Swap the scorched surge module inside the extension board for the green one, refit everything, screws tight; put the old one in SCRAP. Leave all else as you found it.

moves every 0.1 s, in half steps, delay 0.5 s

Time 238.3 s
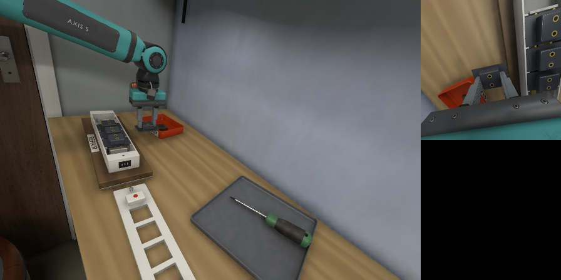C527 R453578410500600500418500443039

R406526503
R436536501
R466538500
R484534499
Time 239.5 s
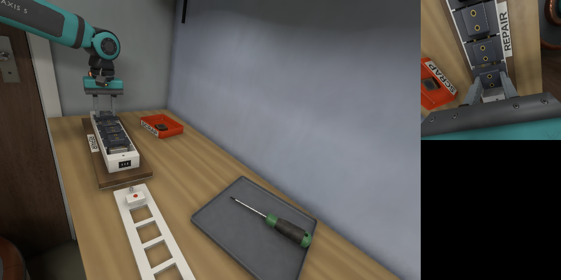C527 R417578412500600500418500443039

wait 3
R498502499
R498508499
R498512499
R498512499
R499510497
R499506497
R500504497
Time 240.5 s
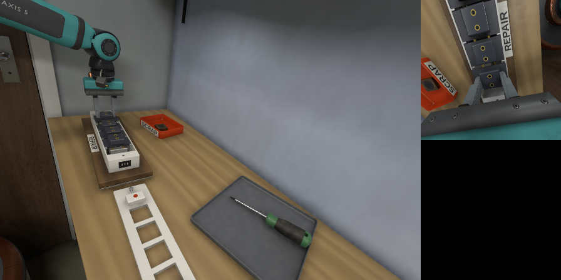C527 R418578412500600500418500443039

hold
hold
hold
R498498499500500500514
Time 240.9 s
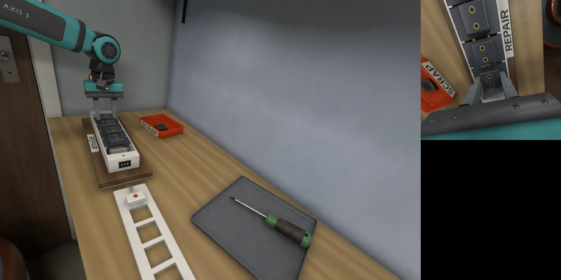C527 R417580412500600500418500443039

hold
hold
hold
hold
hold
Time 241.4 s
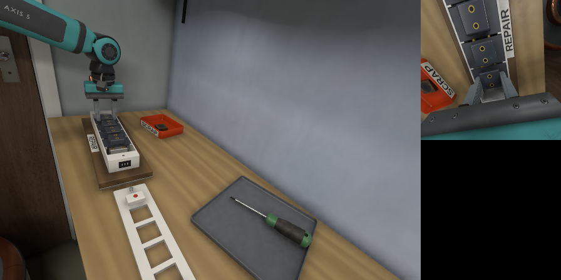C527 R418581412500600500418500443039

R499488497
R498476496
R498464496
R499458497
R498466499
hold
R498492499
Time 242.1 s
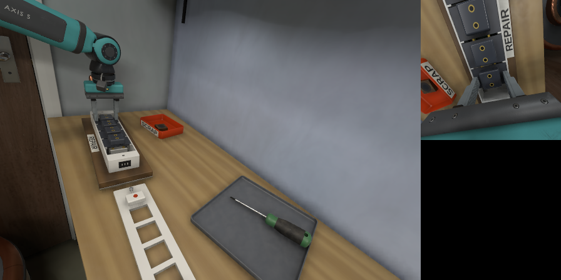C527 R418581412500600500418500443053

hold
hold
R505488489500500500540
R514478476500500500540
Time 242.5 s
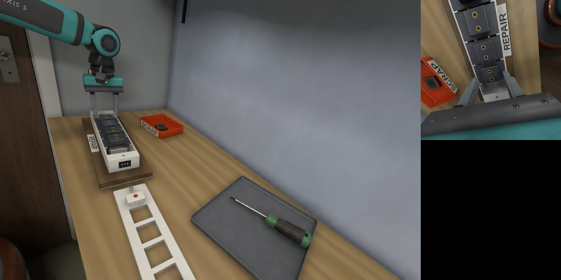C527 R417575412500600500418500443053

R533472450501500498537
R551474423
R565482399
R574490386500500500500
R578496381
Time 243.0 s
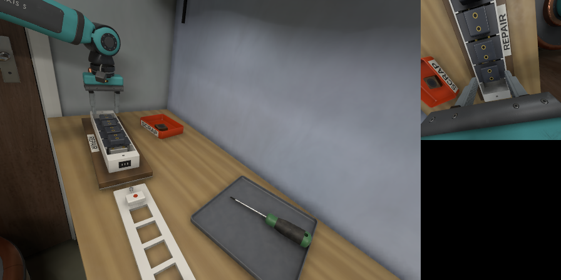C527 R418574412500600500418500443070

R582498379
R582498379
R582498379
R582498379
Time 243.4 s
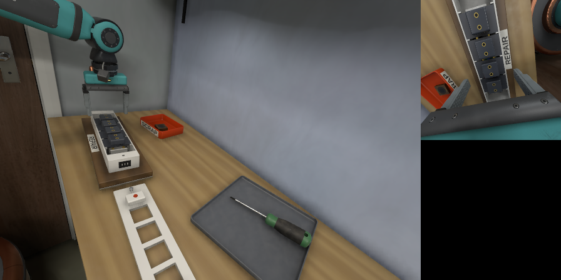C527 R426570400500600501418501443096

R581498381
R582498379
R582498379
R582498379
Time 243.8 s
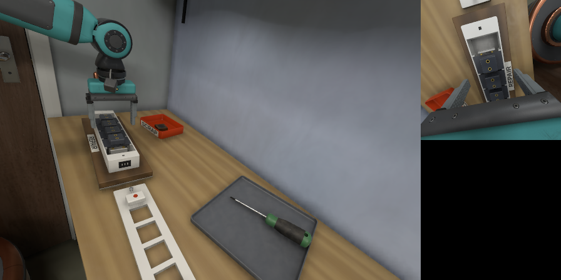C527 R439570381499600501418500443096

R582498379
R581498381
R582498379
R582498379
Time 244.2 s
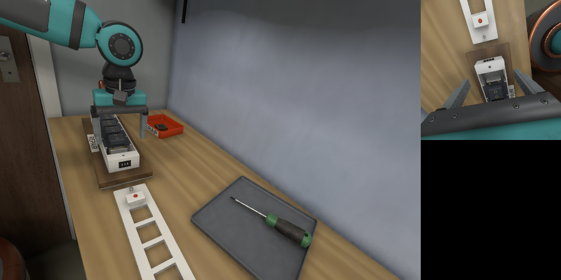C527 R452570362499600501418500443096

R581502381
R578516384
R573532392
R559556412
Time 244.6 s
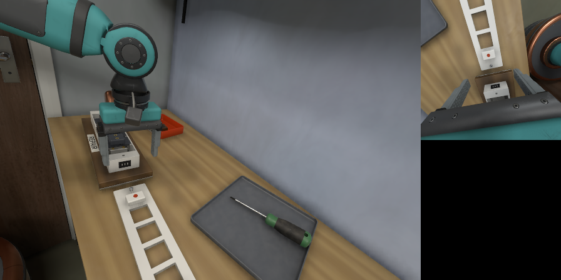C527 R466570342500600501418500443096

R542574436
R522576464
R510564482
R503538495
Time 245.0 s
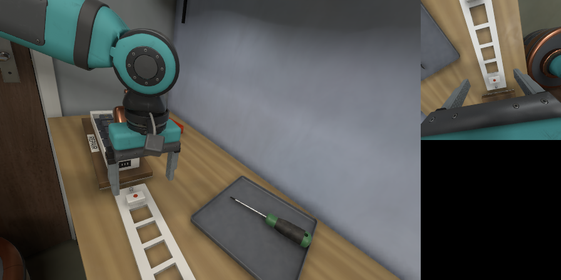C527 R479571323500600501418500443096

R500518500
hold
hold
hold
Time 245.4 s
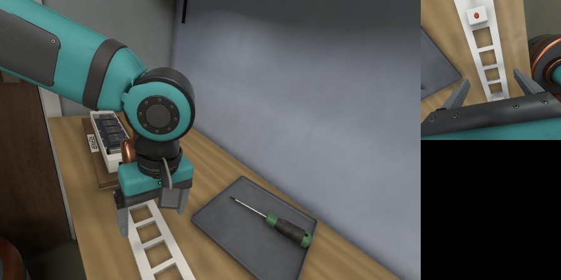C527 R486583313500600501418500443096

hold
hold
hold
R496498502
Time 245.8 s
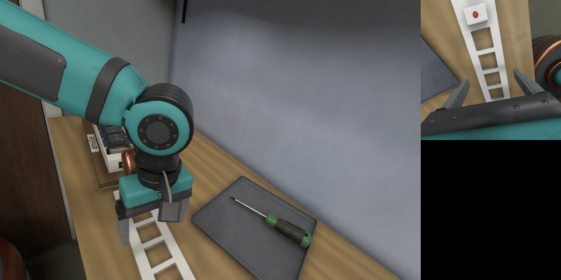C527 R486587313500600500418500443096

hold
hold
hold
R499496502
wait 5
R497514500
R497530500
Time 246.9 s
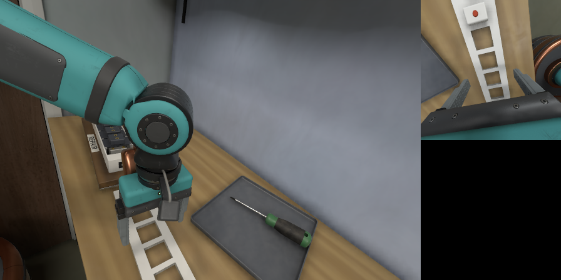C527 R486587313500600500418500443096

R497542500
R500542500
R497538500
R497532500
R497524500
R497518500
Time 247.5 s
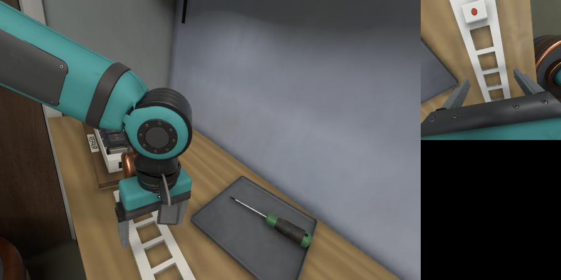C527 R486590313500600500418500443096

hold
hold
hold
hold
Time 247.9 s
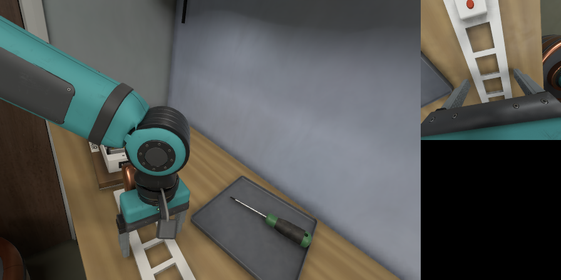C527 R486595313500600500418500443096

R500498500500500500478
hold
hold
hold
R497498500
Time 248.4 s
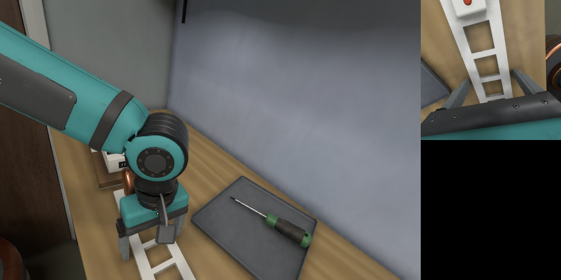C527 R486598313500600500418500443096

R497498500500500500493
R497498500500500500504
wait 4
R499492502
R497482500
R497466500
R497448500
R497424500
R495400507
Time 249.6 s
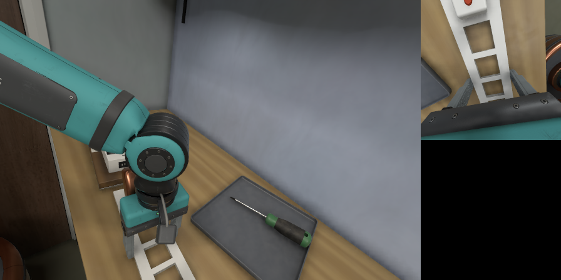C527 R486598313500600500418500443080

R485382521
R471380541
R450404568
R434430591
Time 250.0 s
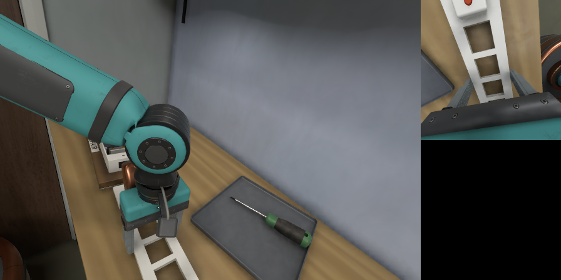C527 R486593313500600500418500443080

R423462607
R420480615
R416494617
R416498617
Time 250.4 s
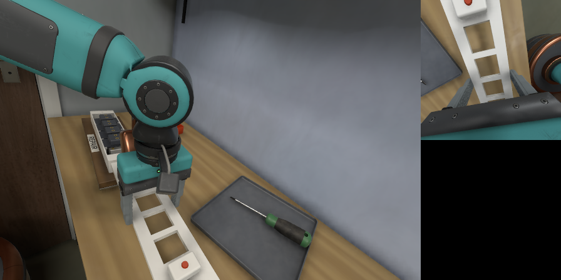C527 R484576317500600500418500443080

R416498617
R416498617
R417496620
R417498620
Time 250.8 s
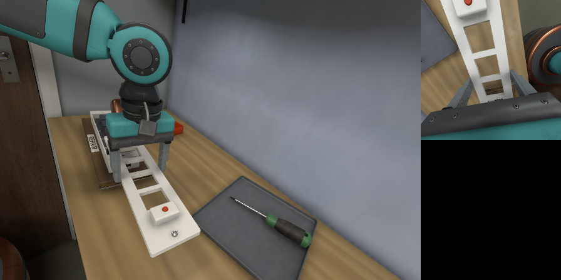C527 R472569334500600500418500443080

R418498618
R416498617
R416498617
R416498617
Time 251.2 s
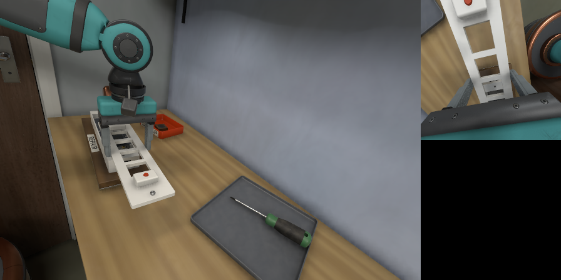C527 R459569353500600500418500443080

R419502614
R426506607
R442514584
R459520559
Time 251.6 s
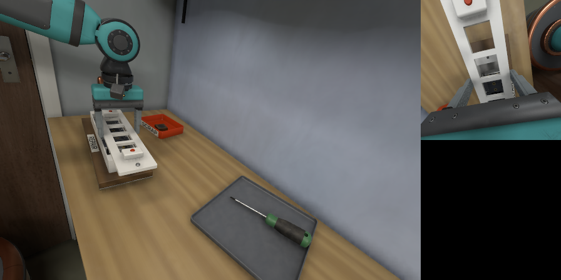C527 R445569372500600500418500443080

R477522530
R489518512
R496510502
R498504499
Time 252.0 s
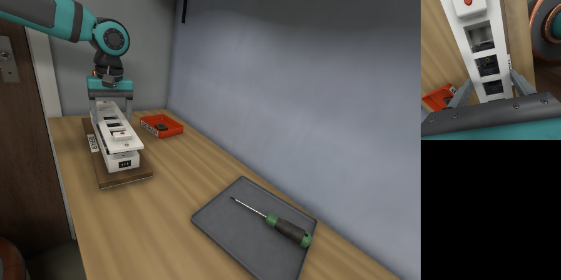C527 R433570390500600500418500443080

hold
R500498497
hold
hold
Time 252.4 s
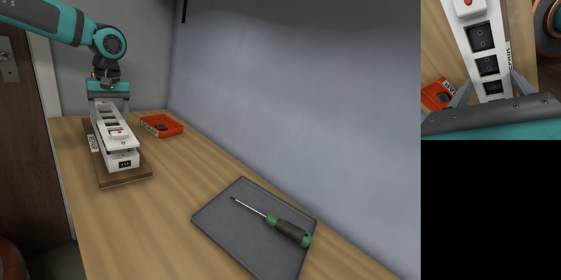C527 R429574396500600500418500443080

hold
hold
R500496497
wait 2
R500500497
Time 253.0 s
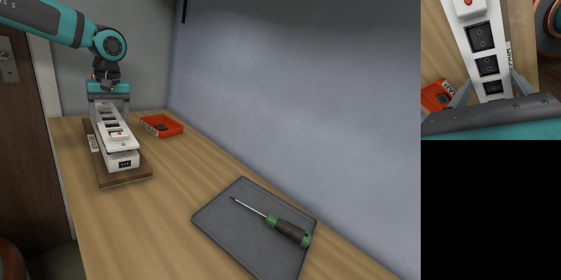C527 R429575396500600500418500443080

R498504496
R498508496
R498510496
R500510497
R500510497
R500510497
R498510499
R498512499
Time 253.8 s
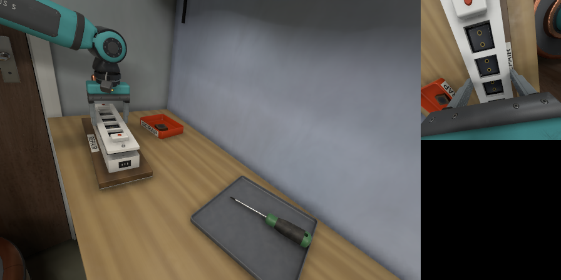C527 R429576396500600500418500443080

R498510499
R500508497
R500502497
hold
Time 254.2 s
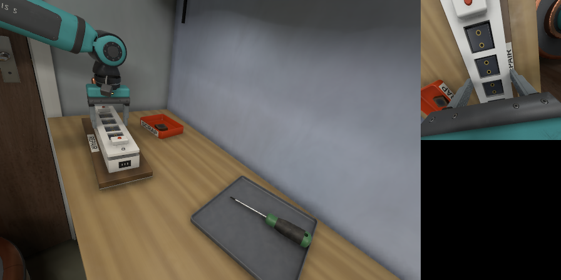C527 R429578395500600500418500443080

hold
R498500499500500500516
hold
hold
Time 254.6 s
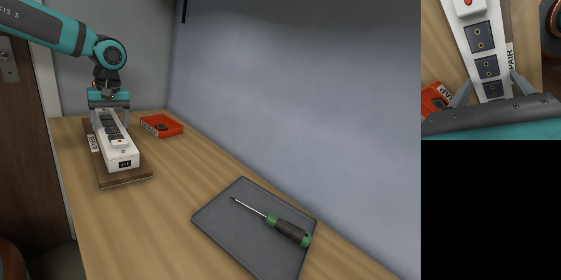C527 R429581395500600500418500443080

hold
hold
hold
R498486499
R500474497
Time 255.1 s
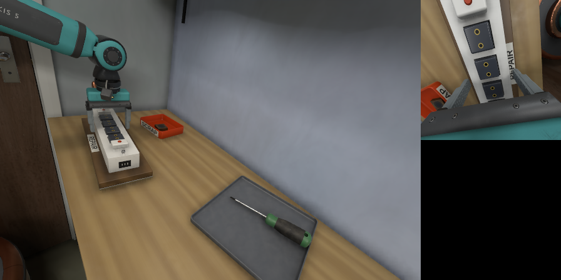C527 R429581395500600500418500443096

R500458497
R500452497
R498462499
hold
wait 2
